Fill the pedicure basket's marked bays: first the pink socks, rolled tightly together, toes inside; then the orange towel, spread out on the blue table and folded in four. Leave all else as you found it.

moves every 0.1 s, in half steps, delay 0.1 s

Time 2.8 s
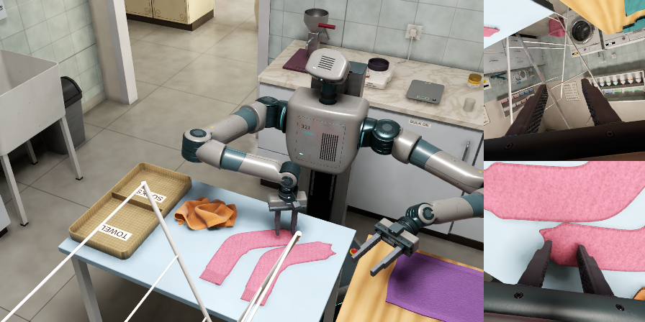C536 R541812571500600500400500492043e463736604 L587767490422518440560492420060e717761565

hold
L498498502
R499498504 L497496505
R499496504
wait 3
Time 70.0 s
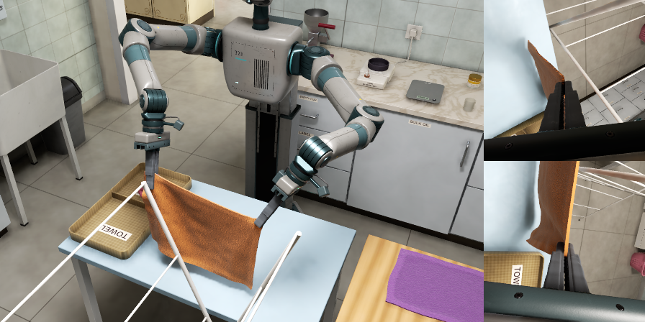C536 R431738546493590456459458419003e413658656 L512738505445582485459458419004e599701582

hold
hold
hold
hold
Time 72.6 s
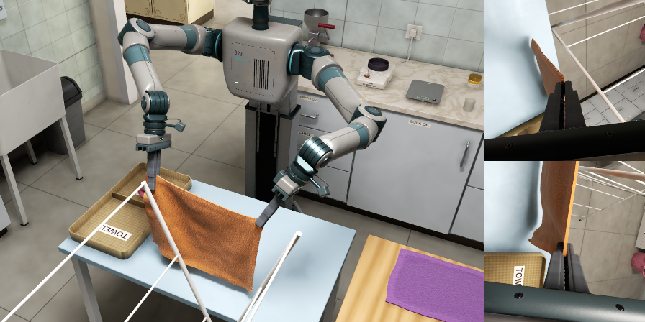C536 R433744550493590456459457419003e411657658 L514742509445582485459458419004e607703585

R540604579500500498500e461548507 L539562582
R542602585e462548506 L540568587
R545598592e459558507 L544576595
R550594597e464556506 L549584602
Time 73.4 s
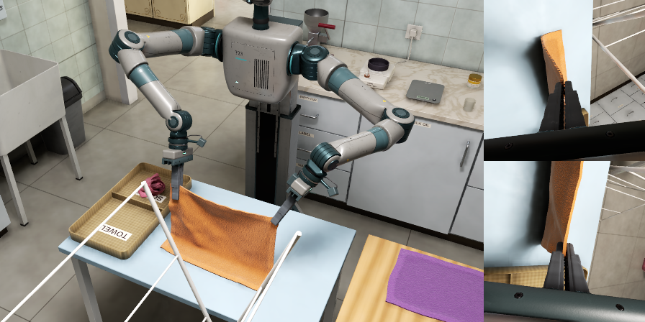C536 R447776577494590458459459418003e401672659 L528768537446583485460459418004e634713599

R545608592509500494500e486584491 L549616602509502496500
R543606593509500496500e482604494 L549614602509500496500
R543602591509500496500 L547612602509500496500
R542594585509500496500 L547606598509500496500
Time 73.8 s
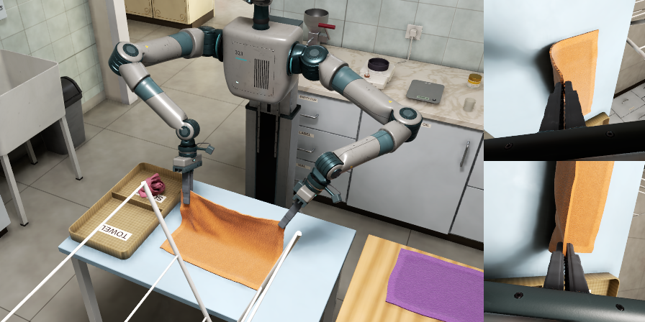C536 R454794591497592462458464417003e398686658 L536787553448585489458464416004e643717607

R538582578509500494500 L546600594509500496500
R534570570509500494500 L542590589511500495500
R530560563511500493500e505544495 L541582583511500493500
R527550557511500495510e505534495 L538574580511500493505
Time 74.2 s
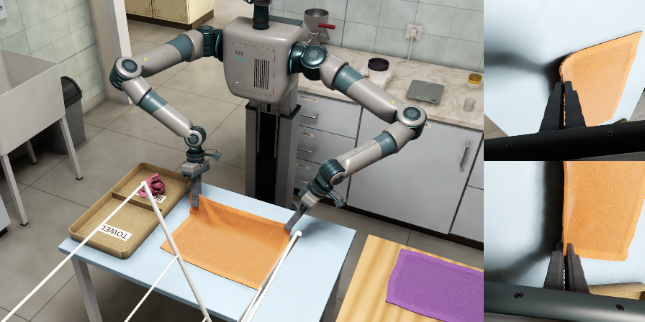C536 R460806602499594466457469415003e398695658 L543801566450586493458469415004e647718611

R524540550509498496505e507526494 L534562570509500494500
R520532543509498496513e505528497 L530552561509502496514
R515522531507500496500e503516497 L520532545507500496500
R512512526505500497509 L513518532505500497506
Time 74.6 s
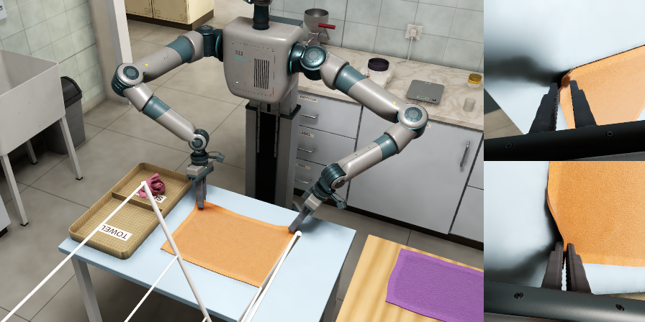C536 R464814611502596471457475413022e399701657 L549813578452588499457475413022e651720615

R520504543505500497500 L510506528505500497500
R531498565505500497505 L513500532505500497505
R538488578507500496500 L514486534507500496500
R535472574509500496508e498488500 L513470530509500496507
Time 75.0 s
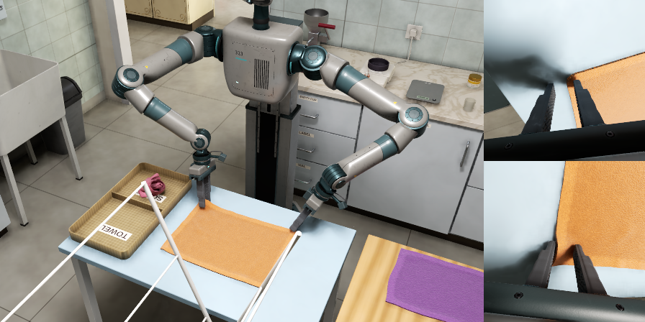C536 R468815617503597474456478413032e398703658 L551815583454589501457479412033e652719616

R522442551515500493500e496452501 L507442515515500493500
R510420524517500492500e495422505 L501422504517502492500e493484489
R501432506515500493500e495432505 L496430499513502493500e490480484
R498458502e497458505 Le491490488
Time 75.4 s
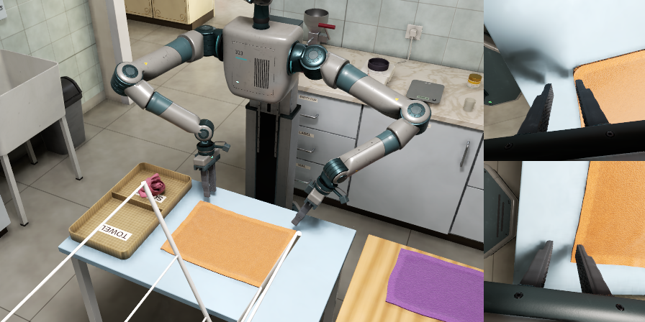C536 R471806625507598481455486412040e397694658 L552806585457590508456487411040e652716616

R500482502e502482500 L498480502503500497500
hold
hold
hold
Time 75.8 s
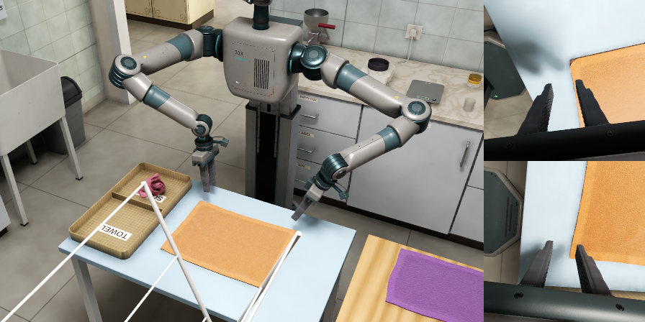C536 R471803625508598484455489411040e397692659 L552803585458590510456489411040e652715615

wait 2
R497500503 L496498501
R497502503
hold
R498500502
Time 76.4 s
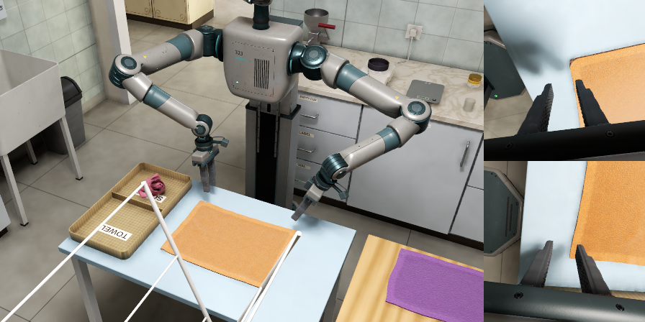C536 R471803625508598484455490411040e397692659 L552803584458590510456490411040e652715615

hold
hold
R492498465502500502500 L470498476498500492500
R486498427505500503503 L442498450496500482503
R480496394509500504500 L416498427494498475500
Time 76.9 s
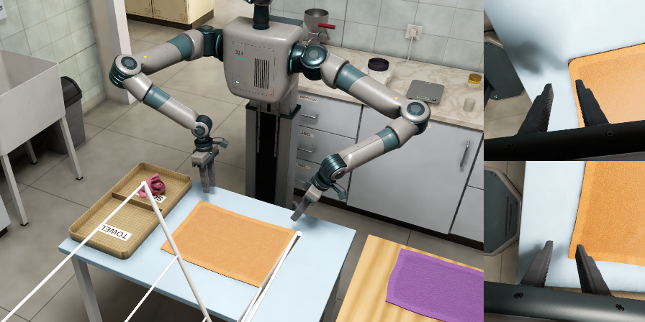C536 R470803621507599485456490411043e399692658 L548803582461592510455490411043e648717611

R478498382511500504500 L407498416493498471500
R479496378509500504500 L405496415491498471500
R480494382509502504500e558512458 L406494417491498471500
R480494382510502506500e562522457 L408494418491498471500e347512421
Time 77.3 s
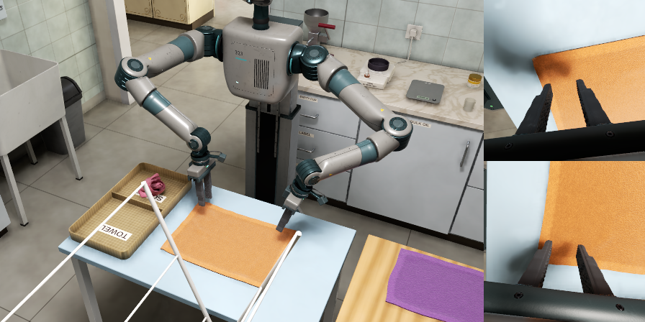C536 R467803601505600492456495411043e406692652 L534803567476597507455495411043e627723597

R480494384510500506503e566532457 L408496420491498471503e341506429
R480504394508500506500e567544458 L418504426491498471500e348502442
R482518412507500505500e567550462 L429518438491498471500e357506456
R487542443505500505500 L454540457492498475500e388516474
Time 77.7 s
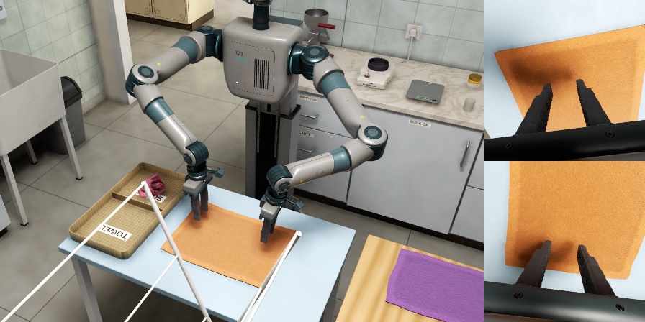C536 R464804583502600498455499410046e416698645 L520804555492600503455499411043e603723587

R493558469505500503500 L474556477494500481500e419524487
R496550491 L492548492
hold
hold
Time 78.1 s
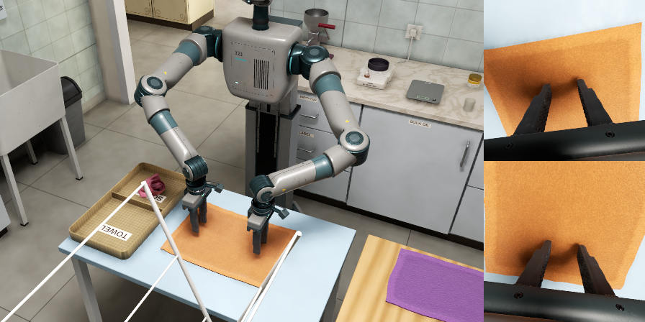C536 R463812579501600501455501410046e422705643 L517812552500600501455501411046e594726585

L498502502
hold
hold
hold
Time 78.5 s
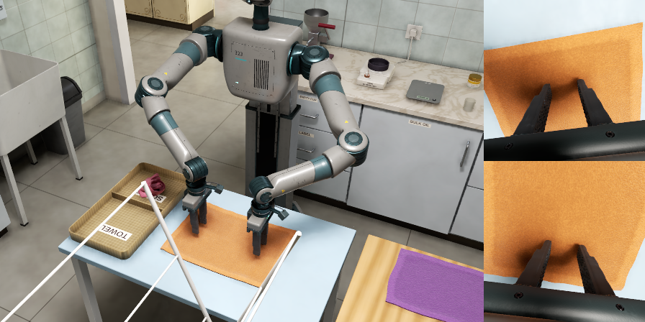C536 R463812579500600500455500410046e422705643 L517812552500600501455500411046e594727585

hold
hold
hold
L501496504
R501496504
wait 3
R495518503 L495516505498498500500
R491534506 L493532506
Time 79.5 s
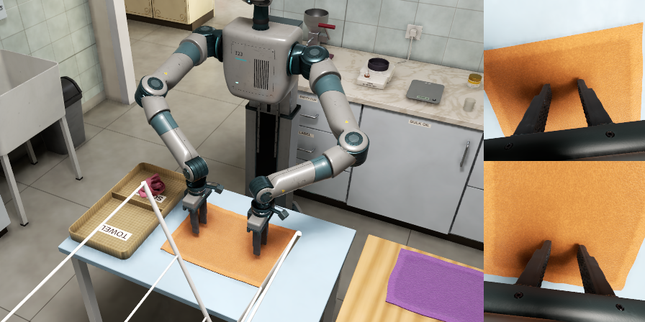C536 R463812579500600500455500410046e422705643 L517812552500600500455500411046e594727585

R491538506 L493536506
R495526503498500502488 L495524503498500498489
R500512502 L498512502
R502504502500500500490 L500504502500500500488
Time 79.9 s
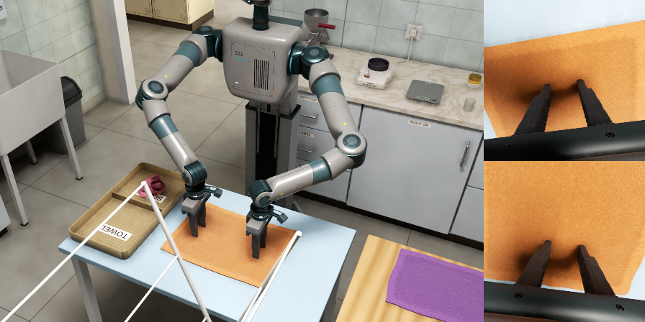C536 R462817579500600500455500411046e422708643 L516817552500600500456500410034e593729586

R504502501500500500490 L502502502
R504502501500500500490 L504502499500500500490
R504502501500500500490
R504502501500500500490 L506502501500500500494
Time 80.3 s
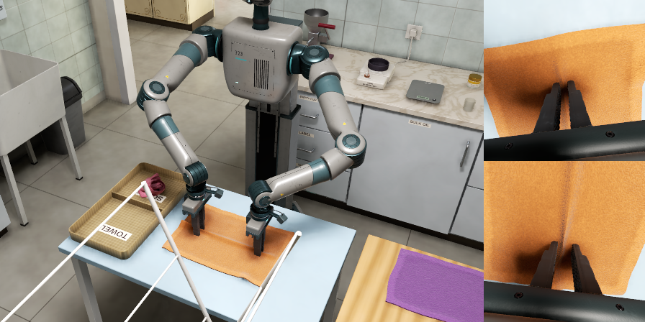C536 R462817579500600500455500411026e423709643 L516817552500600500456500410013e592729586

R504502501500500500491 L506502501500500500494
R504502501500500500492 L506502501
R502502502500500500495
hold
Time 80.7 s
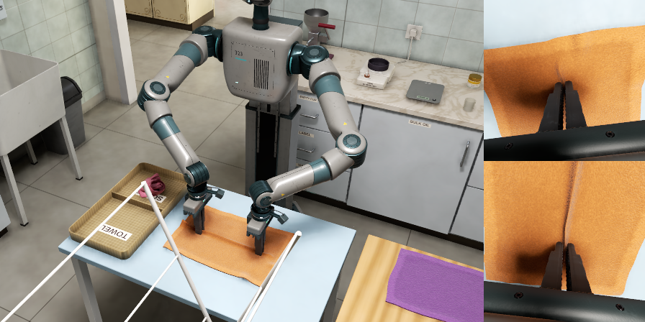C536 R463817579500600500455500411007e424709642 L517817552500600500455499410005e593729586

hold
R498468498 L500468498
R497434495 L499434494
R492404490500500498490 L495404489
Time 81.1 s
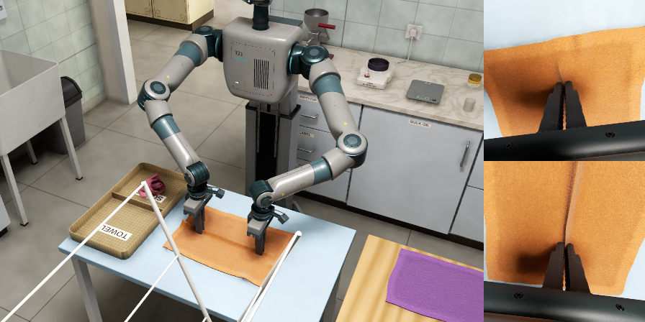C536 R463814578499600500455500411004e423706642 L517814551500600500456500410005e594728585

R490392490 L493390489
R486390485496500501500 L490388484496500501500e495446487
R483392479493500504500 L487390476492500502500e493446487
R478394474491500506500 L483394471491500504500e491448488
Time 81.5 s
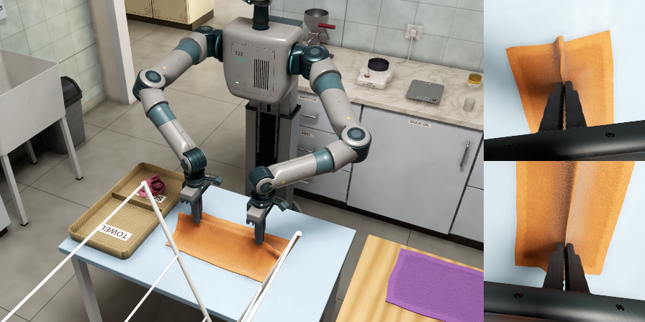C536 R461797575499600498455498411004e420696643 L516797548499600498456498410005e594719583

R475396471489500507500 L482396467491500504500
R475394469489500507500 L482394465489500505500
R475400469489500505500 L482398465489500505500
R481426480 L487426476
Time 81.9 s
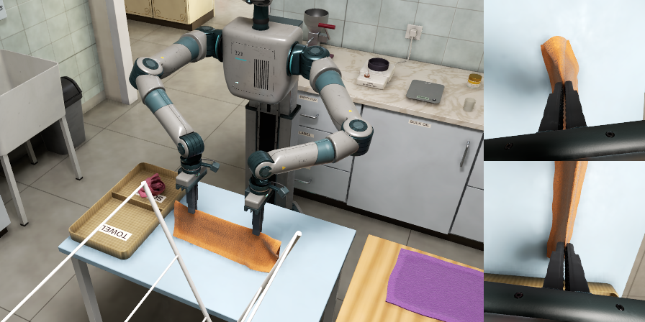C536 R458781570496600492455492411004e419685645 L513781542496600492456491411005e594712582

R488458490 L493458487
hold
hold
hold
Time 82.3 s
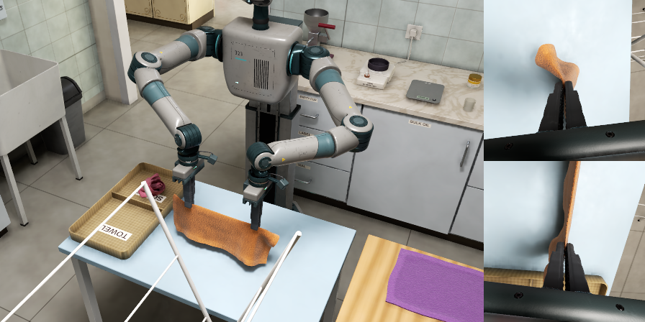C536 R456776568496599491456490411004e418683646 L512776540496599491456490411005e593710582

hold
hold
hold
R500502508498500502500 L504500507498500500500
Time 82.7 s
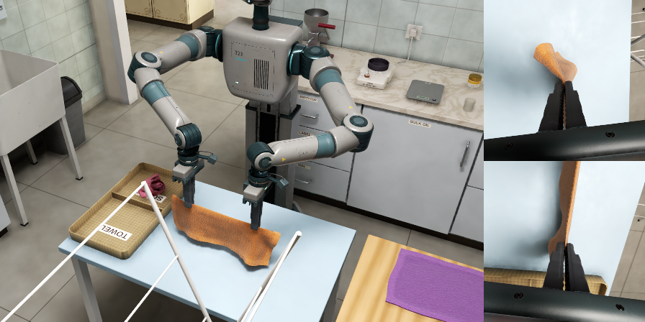C536 R456776568496599491456490411004e418683646 L512775540496599491456490411005e593709582

R511514532493500506500 L515514531493500504500
R526528560487500507500e486476511 L530528559487500507500
R540540585484500510500e485470514 L542542585483500508500
R547550598482500510500 L549550598479500509500
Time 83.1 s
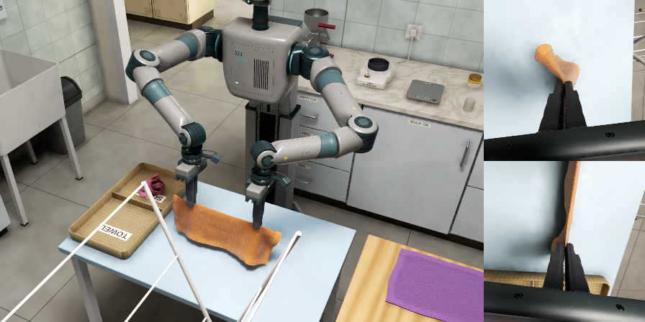C536 R459779575493599485456484412004e416679647 L515779547493599485456484412005e601712584

R549564602482500510500 L549564602479500509500
R549578600481500508500 L547578600482500510500
R549592598483500508500 L545590599486500509500
R548600594485500505500 L542598597487500507500e559550536
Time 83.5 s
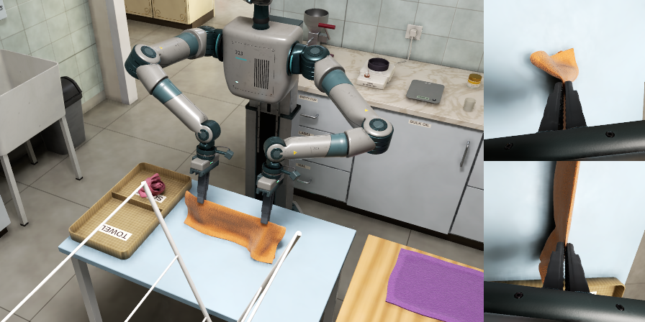C536 R467790590487596475457472414004e417679647 L523790562488596475457472414005e615719590

R547600590489500505500 L541600593489500507500
R544596585491500504500 L539598590491500504500
R540586579 L535588582
R536578570496500501510 L533578573498500500505
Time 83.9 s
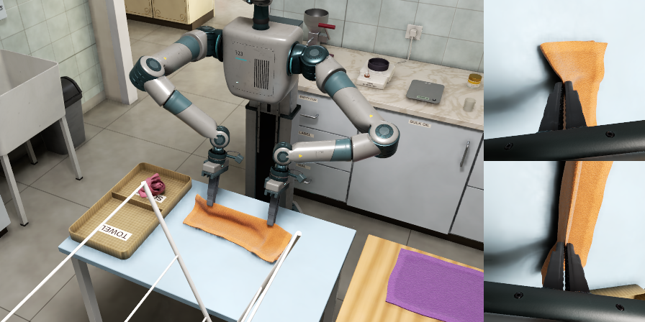C536 R473805602485594471458467416004e420687644 L528804574485594469458466416005e621725594

R527560555498500500506e511570493 L525560558e514528517
R520542543498500500510 L518542543500500500512e516522515
R512518528 L510518528e510510508
R508496519500500500504 L506494519500500500504
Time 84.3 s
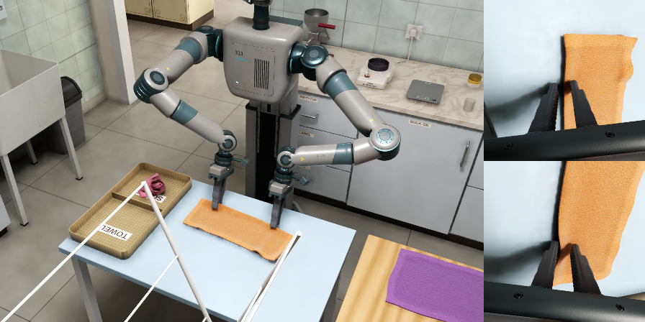C536 R478814610484594469458465416022e422698643 L532814583485594469458466416022e624730598

R505456513 L505456513
R504424509 L504424509
R502428508 L502428508
hold
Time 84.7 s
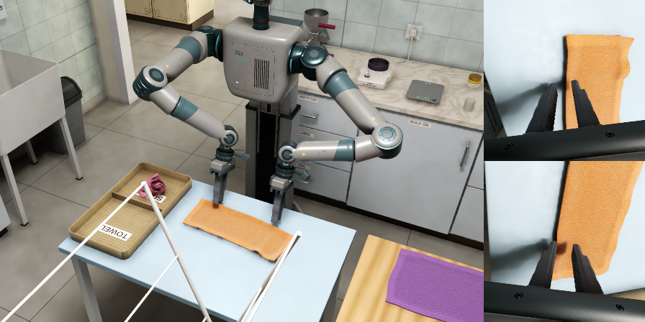C536 R479806612485594469458465416026e421693643 L533806585485594469459465416026e626727598

hold
R498494502
hold
hold
